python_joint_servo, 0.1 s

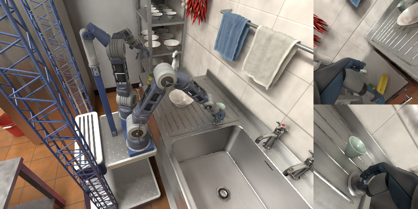R joints 9 21 -1 114 17 5 -18, 728 -209 920, 5 -1 -100, 99 -14 5, 12, tips 13 28 103, 20 53 105, 4 52 104, -8 34 51. L joints 53 -7 -17 110 35 67 -81, 406 421 1119, 0 0 -100, -100 0 0, 81, tips 13 10 103, 18 -89 104, 3 -89 105, -11 -90 102. Torso joints 440. Camera 111 -768 1725, 24 70 -68, 94 -33 -1
right.servo_j([0.157, 0.369, -0.015, 1.988, 0.298, 0.092, -0.318])
right.gripper.move(0.012)
right.move_thumb(0.013, 0.028, 0.103)
right.move_index(0.020, 0.053, 0.105)
right.move_middle(0.004, 0.052, 0.104)
right.move_ring(-0.008, 0.034, 0.051)
left.servo_j([0.925, -0.123, -0.291, 1.912, 0.618, 1.175, -1.413])
left.gripper.move(0.081)
left.move_thumb(0.013, 0.010, 0.103)
left.move_index(0.018, -0.089, 0.104)
left.move_middle(0.003, -0.089, 0.105)
left.move_ring(-0.011, -0.090, 0.102)
torso.move(0.440)

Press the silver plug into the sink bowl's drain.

right.servo_j([0.138, 0.350, -0.042, 1.987, 0.295, 0.105, -0.307])
right.gripper.move(0.000)
right.move_thumb(0.015, 0.049, 0.095)
right.move_index(0.018, 0.041, 0.101)
right.move_middle(0.004, 0.042, 0.100)
right.move_ring(-0.008, 0.034, 0.050)
